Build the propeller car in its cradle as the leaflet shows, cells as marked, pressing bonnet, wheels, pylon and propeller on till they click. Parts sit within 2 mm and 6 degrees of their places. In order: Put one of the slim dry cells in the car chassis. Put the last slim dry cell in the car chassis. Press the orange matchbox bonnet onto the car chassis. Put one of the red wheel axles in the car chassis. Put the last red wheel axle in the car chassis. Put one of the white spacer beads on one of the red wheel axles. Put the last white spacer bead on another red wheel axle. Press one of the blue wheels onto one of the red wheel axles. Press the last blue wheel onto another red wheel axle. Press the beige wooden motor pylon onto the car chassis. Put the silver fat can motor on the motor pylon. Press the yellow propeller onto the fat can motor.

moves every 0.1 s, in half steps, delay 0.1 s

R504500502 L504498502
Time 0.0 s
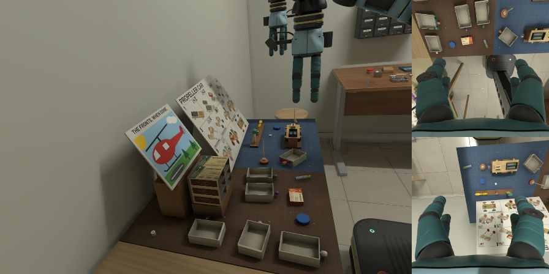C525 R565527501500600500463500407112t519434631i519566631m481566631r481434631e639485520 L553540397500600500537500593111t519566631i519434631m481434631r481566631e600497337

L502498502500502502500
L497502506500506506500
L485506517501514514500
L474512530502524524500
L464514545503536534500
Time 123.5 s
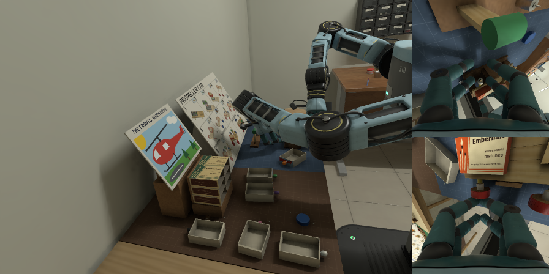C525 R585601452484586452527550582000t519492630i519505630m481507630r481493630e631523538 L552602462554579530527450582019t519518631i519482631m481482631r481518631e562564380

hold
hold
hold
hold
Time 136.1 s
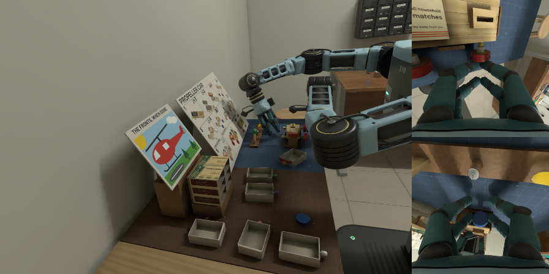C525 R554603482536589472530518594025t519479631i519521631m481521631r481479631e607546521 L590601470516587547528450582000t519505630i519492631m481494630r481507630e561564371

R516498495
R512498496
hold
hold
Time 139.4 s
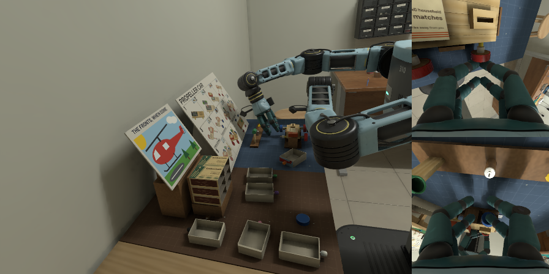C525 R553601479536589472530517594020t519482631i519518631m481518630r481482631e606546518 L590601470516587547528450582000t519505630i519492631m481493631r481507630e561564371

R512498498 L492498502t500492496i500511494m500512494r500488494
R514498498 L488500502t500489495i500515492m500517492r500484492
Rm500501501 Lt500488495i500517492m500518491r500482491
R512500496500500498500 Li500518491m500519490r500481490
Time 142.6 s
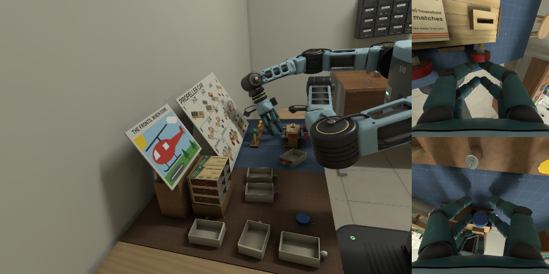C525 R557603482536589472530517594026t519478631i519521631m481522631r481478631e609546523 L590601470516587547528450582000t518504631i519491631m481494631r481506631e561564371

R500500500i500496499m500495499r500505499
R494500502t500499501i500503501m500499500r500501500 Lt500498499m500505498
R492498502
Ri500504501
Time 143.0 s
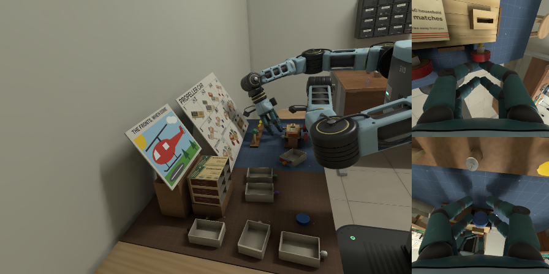C525 R556603482536589472530517594022t519480631i519518631m481522631r481478631e608547522 L590601470516587547528450582000t518505631i519492631m481494631r481506631e561564371

Rm500498500 Lr500496498
hold
Rm500497500
Rm500497499r500502500
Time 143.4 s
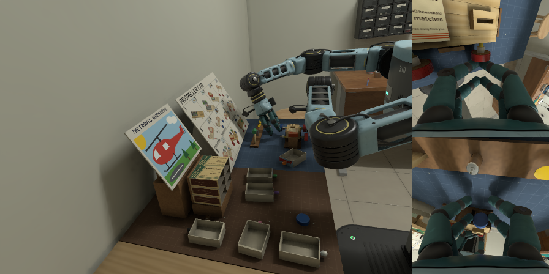C525 R555603482536589472530517594026t519479631i519521631m481522632r481478631e608547521 L590601470516587547528450582000t518504631i519492631m481494631r481506631e561564371

Lt500498499
hold
R508500498 Lm500504498
R512500496t500493500i500507500m500505500r500496500
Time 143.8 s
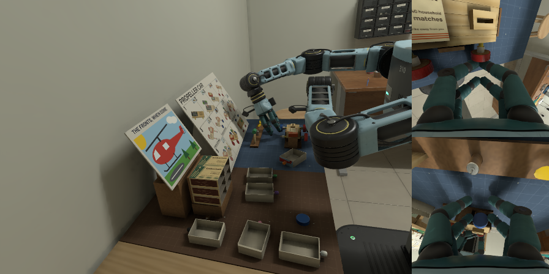C525 R555603482536589472530517594026t519479631i519521631m481521631r481478632e608547521 L590601470516587547528450582000t518504631i519492631m481494631r481506631e561564371

Rt500492500i500508500m500508499r500493499 Lr500496498
Rm500508499r500492499 Lm500505498
Rm500505500r500495500 Lt500497499r500495498
Rm500502500r500498500
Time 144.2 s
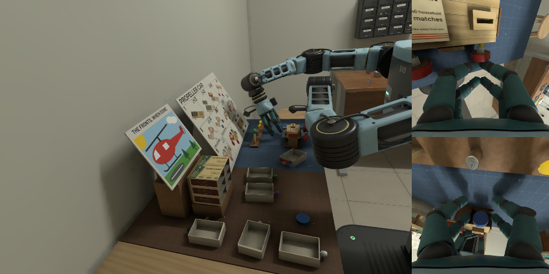C525 R556603482536589472530517594040t519472631i519528631m481528631r481472631e608547522 L590601470516587547528450582000t518504631i519492631m481494631r481506631e561564371

Lm500506498
Li500505498r500494498
hold
Lt500497499m500506498
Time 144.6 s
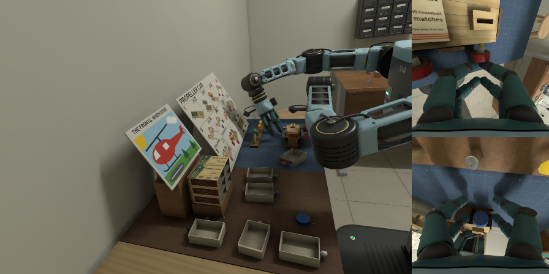C525 R556603482536589472530517594041t519471631i519529631m481529631r481471631e608547522 L590601470516587547528450582000t518504631i519492631m481494631r481506631e561564371

hold
hold
hold
hold
Lm500505498r500495498
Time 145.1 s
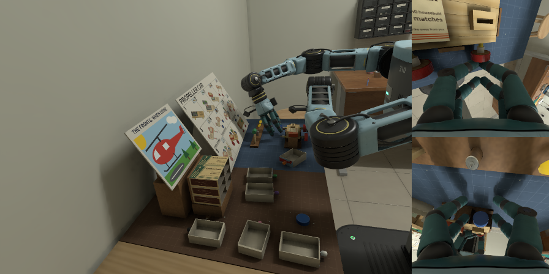C525 R556603482536589472530517594041t519471631i519529631m481529631r481471631e608547522 L590601470516587547528450582000t518504631i519492631m481494631r481506631e561564371

hold
Lt500498499i500504499
hold
hold
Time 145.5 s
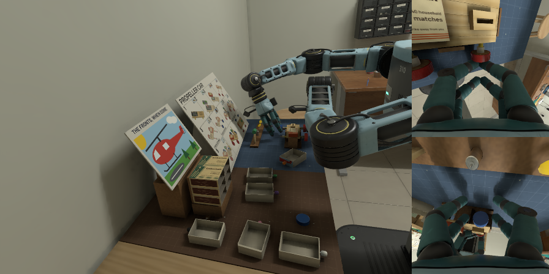C525 R556603482536589472530517594041t519471631i519529631m481529631r481471631e608547522 L590601470516587547528450582000t518504631i519491631m481494631r481506631e561564371

hold
Li500504498
Lm500504498
hold
Lr500496498
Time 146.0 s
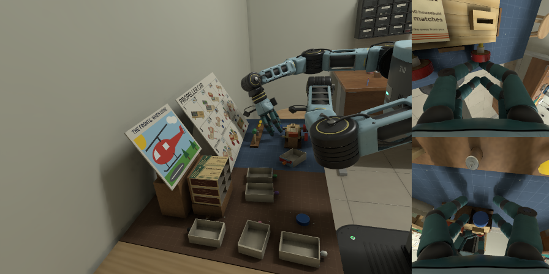C525 R556603482536589472530517594041t519471631i519529631m481529631r481471631e608547522 L590601470516587547528450582000t518504631i519491631m481494631r481506631e561564371

hold
L506498498
L516498493
L522488485m500504498
L517464471500500502500
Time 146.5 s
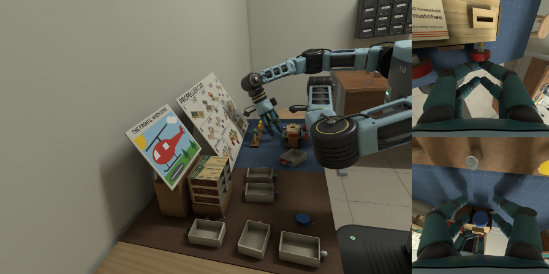C525 R556603482536589472530517594041t519471631i519529631m481529631r481471631e608547522 L591601470516587547527450582000t518504631i519491631m481494631r481507631e561564371

R500492500 L500436448498500504500
R494478506 L477414419498500506500
R488464504502498502500 L461398395496500508500t500498499
R486454494504496508500 L450386386496500510500
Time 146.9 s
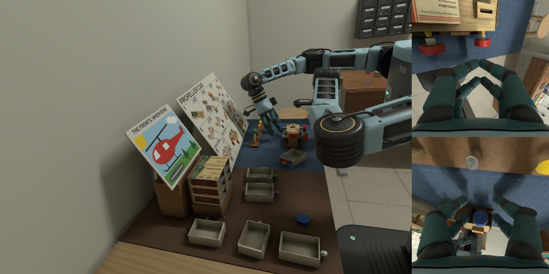C525 R556602482536589472530517594041t519471631i519529631m481529631r481471631e608546522 L591592462514587547528451582000t518504631i519491631m481494631r481506631e561560365

R485446464507490516500e493462482 L448378386494500510500
R487438420509480528500 L450372390492500512500
R488440380511472540500 L452370392492500512500
R489450354514466550500 L452368392492500512500m500503498e532440429
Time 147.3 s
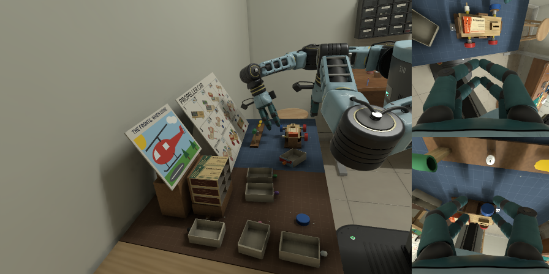C525 R553594477531592476524517596041t519471631i519529631m481529631r481471631e607541520 L583573444508589546531454583000t518504631i519491631m481494631r481506631e563550349

R491464342512460558500 L450370390492500512500r500497498
R493474338506456564500 L450372388494500512500
R495484338500452568500 L448384386494500512500
R495490338494450572500 L446406382494502510500
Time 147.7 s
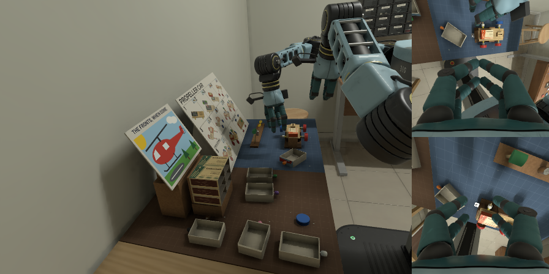C525 R551587453505599488498512599041t519471631i519529631m481529631r481471631e604533511 L574551425501590543533459585000t518504631i519491631m481493630r481506630e569541337

R495494338489446576500 L448434390496502508500
R495498338481444577500 L459462411t500499499
R493502340474442575500 L474482441
R493504342468442571500 L487494470
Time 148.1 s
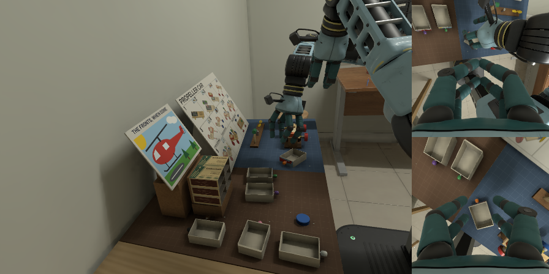C525 R548586425469593480464508593041t519471631i519529631m481529631r481471631e602530504 L565539407497591542536462585000t518505631i519492631m481493630r481507630e576540328

R493508342462442567500 Lt500498499i500503499
R495512342458444561500 L500498498
R495518342456446555500
R493528344456450547500
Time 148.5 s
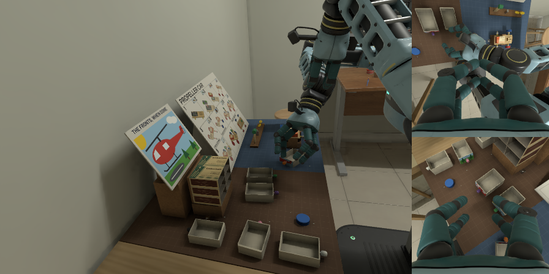C525 R546587398448570451434504575042t519471631i519529631m481529631r481471631e599536497 L563538403497591541536462585000t518505630i519492631m481493630r481507630e577540326

R491540352459454541500
R488552370465462533500
R487556400473472525500
R490552436480484515500e516586443
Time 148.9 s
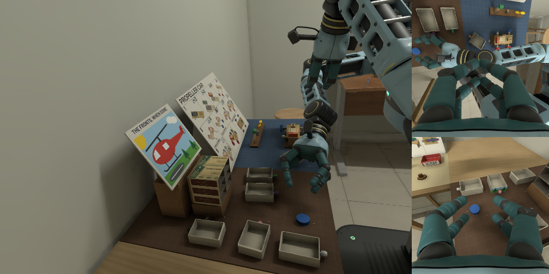C525 R544592372452544424416501554042t519471631i519529631m481529631r481471631e597553484 L563538403497591541536463586000t518505630i519492631m481493630r481507630e577540326

R493538466e515562463
R496522488
R498510496498500502500
hold
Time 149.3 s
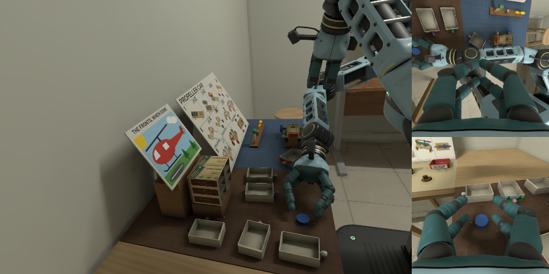C525 R542599363455535417412500548042t519471631i519529631m481529631r481471631e599563477 L563538403497591541536463586000t518505630i519492631m481493630r481507630e577540326

R502500502
hold
hold
hold
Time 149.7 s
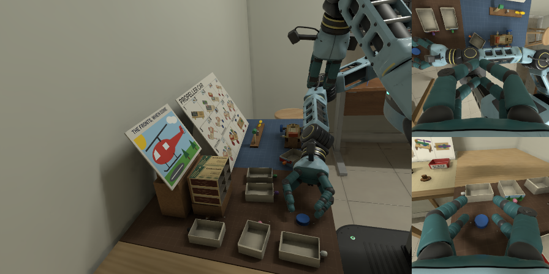C525 R542599363455534417412500548042t519471631i519529631m481529631r481471631e599564476 L563538403497591541536463585000t518505630i519492631m481493630r481507630e577540326

hold
L504500502
R502500504 L504500504i500504498
hold
L504498504
hold
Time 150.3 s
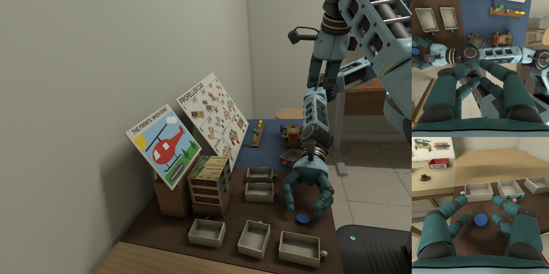C525 R542600364455534418412500548042t519471631i519529631m481529631r481471631e599564477 L564538403497591541536463585000t518505630i519492630m481493630r481507630e577540326

hold
R500504498 Li500503499
R498512494
R496518494
R498520494e507518484
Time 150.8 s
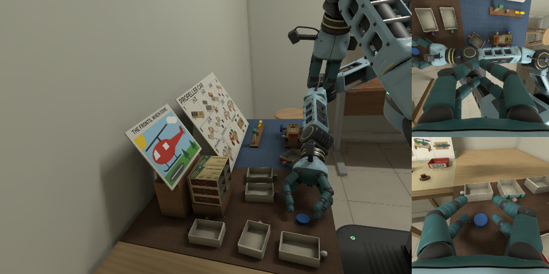C525 R542601363455534418412500548042t519471631i519529631m481529631r481471631e600565476 L564538403497591541536463585000t518505630i519492630m481493630r481507630e577540327

R500518498
R502514500
R502508502
hold
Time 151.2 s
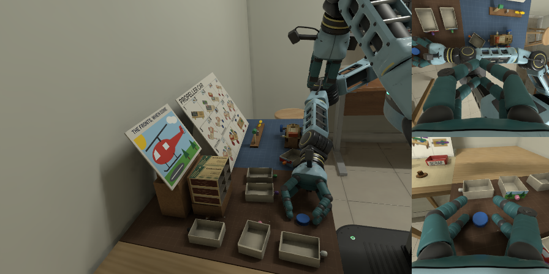C525 R541604362455534417412500548042t519471631i519529631m481529631r481471631e601567474 L564538403497591541536463585000t518505630i519492630m481493630r481507630e577540327

hold
Rt500506500i500495500m500496500r500505500
hold
Rt500506500i500495500m500496500
Rt500504500i500495500m500496500r500505500
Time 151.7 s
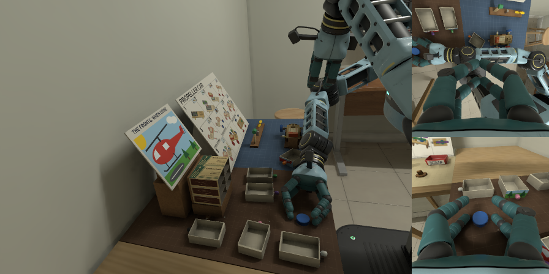C525 R541604362455534417412500548034t519475631i519526631m481527631r481473631e601568474 L564538403497591541536463585000t518505630i519492630m481493630r481507630e577540327

Rm500496500r500505500
Rm500496501r500505500
Rt500502499i500497499m500499500r500503499
Rt500500499i500499500m500497500r500504500
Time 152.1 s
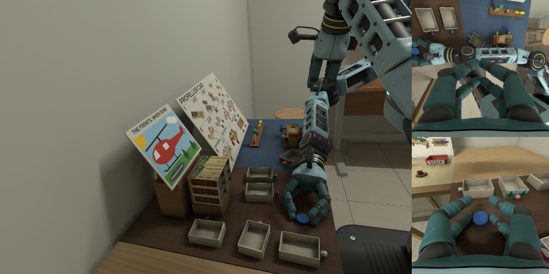C525 R541604362455534417412500548026t519479631i519521631m481524631r481476631e601568474 L564538403497591541536463585000t518505630i519492630m481493630r481507630e577540327

Rt500499500m500497500
Ri500501500m500496500r500503500
Rr500503500
Rr500504499
Rm500496499
Li500504499
Rr500504499
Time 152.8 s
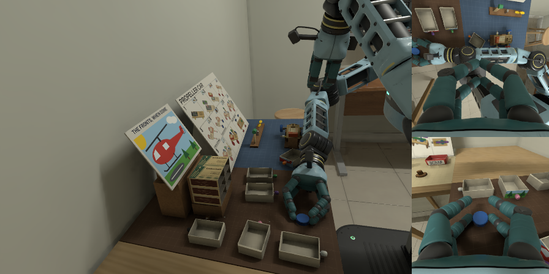C525 R541604363455534417412500548026t519479631i519521631m481522631r481478631e601568474 L564538403497591541536463585000t518505630i519492630m481493630r481507630e577540327

R504482506502502498500
R505450516506506496500m500496499r500505499 Lt500497499
R505422544514516488500
R507412584523528477500
R510420620531538465500e483398577
